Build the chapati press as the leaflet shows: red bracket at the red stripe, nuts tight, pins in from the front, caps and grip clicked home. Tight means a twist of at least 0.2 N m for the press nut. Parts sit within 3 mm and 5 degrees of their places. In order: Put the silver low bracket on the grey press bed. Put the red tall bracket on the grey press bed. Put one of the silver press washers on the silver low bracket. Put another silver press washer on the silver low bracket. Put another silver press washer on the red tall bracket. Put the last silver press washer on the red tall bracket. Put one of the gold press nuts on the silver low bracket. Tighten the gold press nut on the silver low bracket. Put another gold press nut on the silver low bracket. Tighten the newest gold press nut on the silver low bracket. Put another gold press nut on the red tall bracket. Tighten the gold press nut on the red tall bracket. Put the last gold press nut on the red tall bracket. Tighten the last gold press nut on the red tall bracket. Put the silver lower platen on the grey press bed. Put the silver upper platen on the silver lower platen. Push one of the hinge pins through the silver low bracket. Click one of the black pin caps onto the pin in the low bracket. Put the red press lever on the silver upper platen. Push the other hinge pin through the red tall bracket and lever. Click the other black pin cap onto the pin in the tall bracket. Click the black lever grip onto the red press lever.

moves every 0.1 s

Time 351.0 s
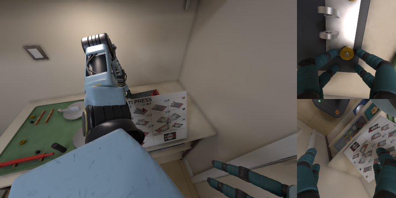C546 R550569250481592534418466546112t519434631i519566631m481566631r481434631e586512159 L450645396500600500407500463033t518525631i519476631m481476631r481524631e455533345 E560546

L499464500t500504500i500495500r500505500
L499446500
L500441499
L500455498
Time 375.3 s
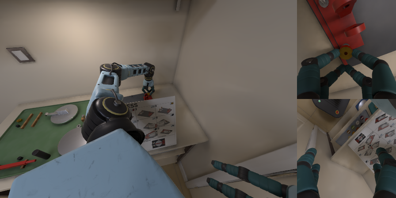C546 R550569250481592534418466546112t519434631i519566631m481566631r481434631e586512159 L500641407500600500401500515019t518516630i519481630m481492631r481503630e457562348 E560546

L500506499
L500506499
L500506498
L500506498501500499500
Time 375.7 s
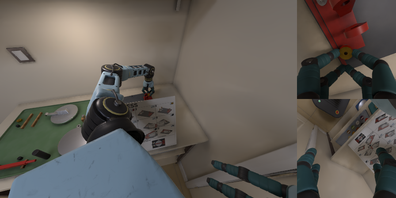C546 R550569250481592534418466546112t519434631i519566631m481566631r481434631e586512159 L500643407500600500401500515019t518516630i519481630m481492631r481503630e457563348 E560546

L500506498
L500504499
L500499499
hold
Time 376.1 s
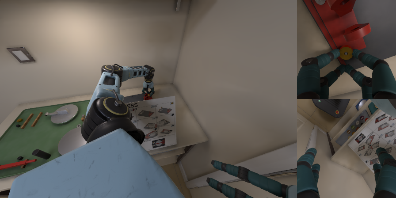C546 R550569250481592534418466546112t519434631i519566631m481566631r481434631e586512160 L500644407500600500401500515019t518517631i519482630m481492631r481503630e458564348 E560546

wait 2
Li500522491
hold
Lt500487495i500521491m500521488r500480488
Lt500494498i500510497m500511495r500490495
Lt500501500i500499500m500499500r500501500
Lt500502500i500498500m500498500r500502500
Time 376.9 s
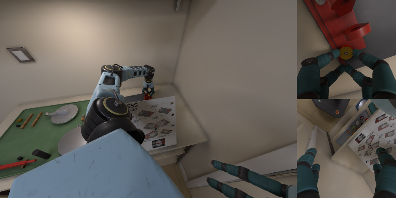C546 R550569250481592534418466546112t519434631i519566631m481566631r481434631e586512160 L500644407500600500401500515021t519518631i519481630m481491631r481503631e457564348 E560546

Lt500504500i500496500m500496500r500504500
Lt500509500i500490500m500486500r500516500
Lt500510500r500519500
Lt500504500i500496500
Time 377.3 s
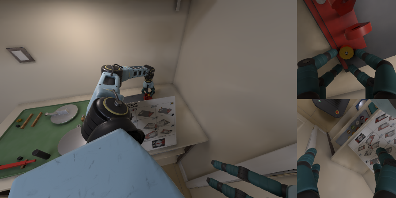C546 R550569250481592534418466546112t519434631i519566631m481566631r481434631e586512159 L500644407500600500401500515037t519526631i519473631m481481632r481515631e457564348 E560546

Lt500498500i500503500r500509500
hold
Lt500498500
hold
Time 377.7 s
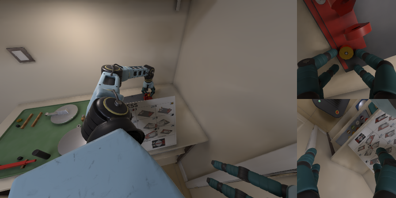C546 R550569250481592534418466546112t519434631i519566631m481566631r481434631e586512159 L500644407500600500401500515033t519524631i519476631m481476632r481524631e457564348 E560546

hold
L490499512
L483499520499499501500
L486499510
L494500489i500502500
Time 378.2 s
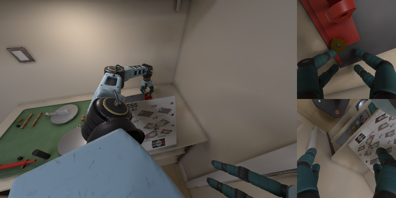C546 R549569250481592534418466546112t519434631i519566631m481566631r481434631e585512159 L496644411500600499401500514035t519524631i519474631m481476632r481524631e460565348 E560546

L493499471
L490499463i500504500
L507498468i500508499
L530498480i500511498
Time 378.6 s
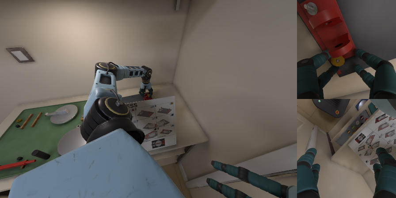C546 R549569250481592534418466546112t519434631i519566631m481566631r481434631e585512159 L495644402499600500401499513036t519524631i519472632m481476632r481524631e451560346 E560546

L534500502i500506499
L521500520i500501500
L512500531i500499500
L510499534
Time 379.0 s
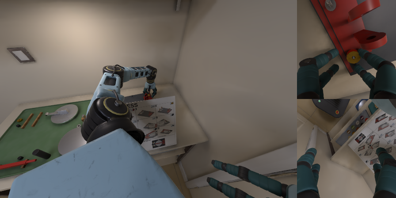C546 R550569250481592534418466546112t519434631i519566631m481566631r481434631e586512160 L503644406499600499401499513037t519530632i519477631m481476632r481524631e460565349 E560546

L492500527t499493499
L469500515t499491499
L466498495t500497499
L478497478t500500501
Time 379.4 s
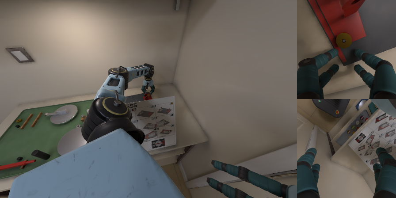C546 R549569250481592534418466546112t519434631i519566631m481566631r481434631e585512159 L497645412499600499401499514031t518523631i519476631m481476632r481524631e462567348 E560546

L487497466t500501500
L489499463i500501500
L509499469i500508499
L531499481i500511499
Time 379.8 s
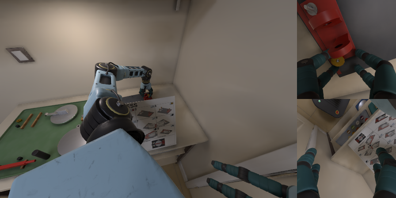C546 R549569250481592534418466546112t519434631i519566631m481566631r481434631e585512159 L495644402499600500401499513036t518524631i519472631m481476632r481524631e451560346 E560546

L534499502i500505499
L520500519i500501500
L512500531
L510499534
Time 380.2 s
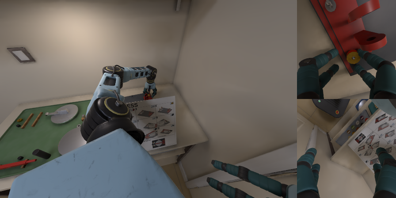C546 R550569250481592534418466546112t519434631i519566631m481566631r481434631e586512160 L503644406499600499401499513037t519530632i519477631m481476632r481524631e460566348 E560546

L492500528
L469500515t500492499
L466498496
L478497478t500499500
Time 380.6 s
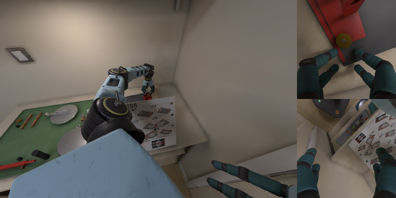C546 R549569250481592534418466546112t519434631i519566631m481566631r481434631e585512159 L497645412499600499401500514031t518523631i519476631m481476632r481524631e461567348 E560546

L487497466t500501500
L490499463
L509499469i500508499
L531499481i500511498
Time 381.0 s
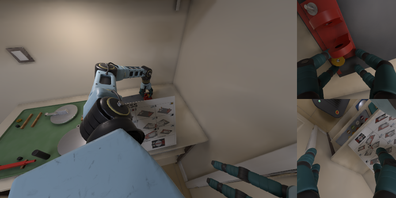C546 R549569250481592534418466546112t519434631i519566631m481566631r481434631e585512159 L495644402499600500401499513036t518524631i519472632m481476632r481524631e451561346 E560546

L533500502i500505499
L520500520i500501499
L512499532i500499500
L510498534
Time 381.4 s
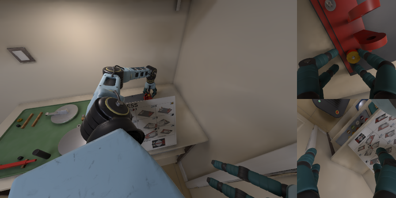C546 R550569250481592534418466546112t519434631i519566631m481566631r481434631e586512160 L503644406499600499401499513038t519530632i519476631m481476632r481524631e460566348 E560546

L492500526t499493499
L469500514t499492499
L466499496t500497500
L478497478t500500501
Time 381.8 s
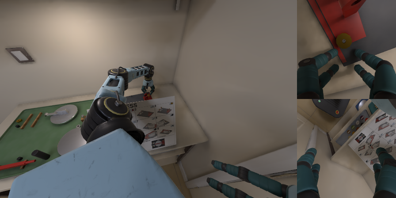C546 R549569250481592534418466546112t519434631i519566631m481566631r481434631e585512159 L497645412499600499401499514031t518523631i519476631m481476632r481524631e461567348 E560546

L487498467t500501500
L490499463t500501500
L509499469i500508499
L531498481i500511499
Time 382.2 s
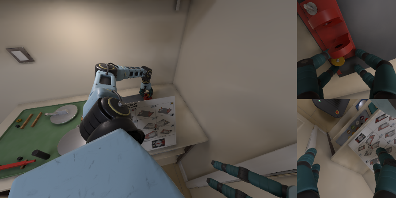C546 R549569250481592534418466546112t519434631i519566631m481566631r481434631e585512159 L495645402499600500401499513037t518524631i519472631m481476632r481524631e451561346 E560546

L533499502i500506499
L520500520i500501500
L512500531
L510499534
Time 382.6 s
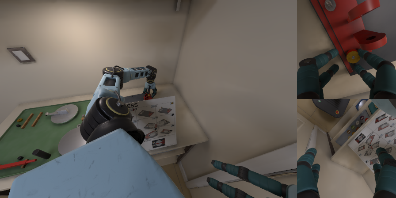C546 R550569250481592534418466546112t519434631i519566631m481566631r481434631e586512160 L503644406499600499401499513038t519530632i519476631m481476632r481524631e460567348 E560546

L492500527t499493499
L469500515t500492499
L466498496t500497499
L478497478
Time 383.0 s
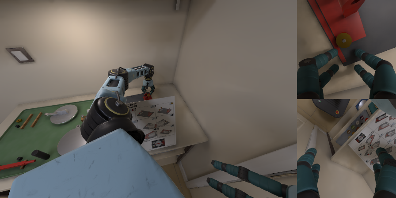C546 R549569250481592534418466546112t519434631i519566631m481566631r481434631e585512159 L497645412499600499401500514031t518523631i519476631m481476632r481524631e461568347 E560546

L487498467t500501500
L490499463
L509499469i500508499
L531498481i500511498
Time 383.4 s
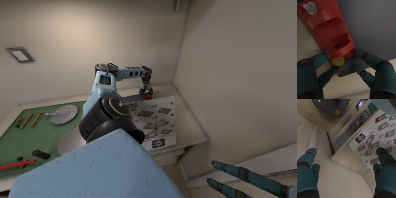C546 R549569250481592534418466546112t519434631i519566631m481566631r481434631e585512159 L495645402499600500401499513037t518524631i519471632m481476632r481524631e451561346 E560546

L534499501i500506499
L520500519i500502500e531517506
L512500531i500499500e538517505
L510499535e544514504
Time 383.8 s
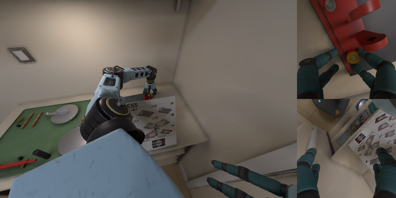C546 R550569250481592534418466546112t519434631i519566631m481566631r481434631e586512160 L503645406499600499401499513038t519530632i519477631m481476632r481524631e460567348 E560546

L492500528t499493499i500499500
L469500515t499492499
L466498495
L478497478t501500500
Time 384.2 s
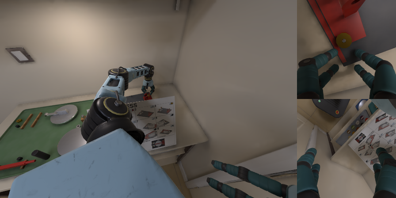C546 R549569250481592534418466546112t519434631i519566631m481566631r481434631e585512159 L497645412499600499401499514032t518523631i519476631m481476632r481524631e461567348 E560546

L487497467t500501500
L490499463
L509500469i500508499
L531499481i500511498
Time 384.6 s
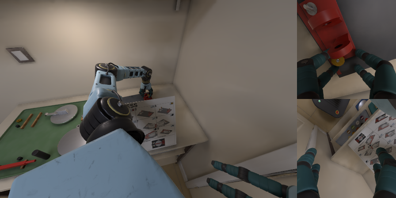C546 R549569250481592534418466546112t519434631i519566631m481566631r481434631e585512159 L495645402499600500401499513036t518524631i519472632m481476632r481524631e451561346 E560546

L533500502i500506499
L520499520i500501500
L512500531
L514499534t500498500
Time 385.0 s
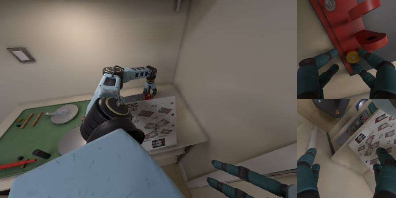C546 R550569250481592534418466546112t519434631i519566631m481566631r481434631e586512160 L503645406499600499401499513038t519530632i519476631m481476632r481524631e460567348 E560546

L516500524t500493499
Lt500492499
L504498502
Lt499500500
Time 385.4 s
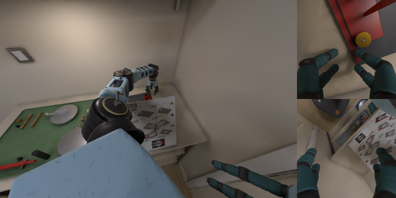C546 R549569250481592534418466546112t519434631i519566631m481566631r481434631e585512159 L507645412499600499401500514031t519523631i519476631m481476632r481524631e469570348 E560546

L497498499t500501500
hold
hold
hold
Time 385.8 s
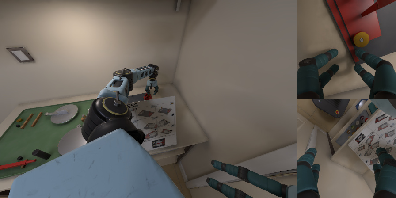C546 R550569250481592534418466546112t519434631i519566631m481566631r481434631e586512159 L507645412500600499401500514032t519524631i519476631m481476632r481524631e470570348 E560546

L477499501501501500500
L458499502
L461499492501501499500
L479499478
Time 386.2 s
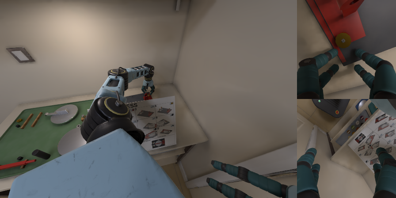C546 R549569250481592534418466546112t519434631i519566631m481566631r481434631e585512159 L498645413500600500401500515032t519524631i519476631m481476632r481524631e462568348 E560546

L489498467
L491499463
L508498468i500507499
L529498480i500510498
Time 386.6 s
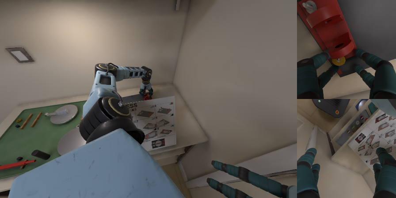C546 R549569250481592534418466546112t519434631i519566631m481566631r481434631e585512159 L495645402500600501401500514036t519524631i519472632m481476632r481524631e450561346 E560546

L532499501i500505499
L520501520i500501500
L512500532
L511499535
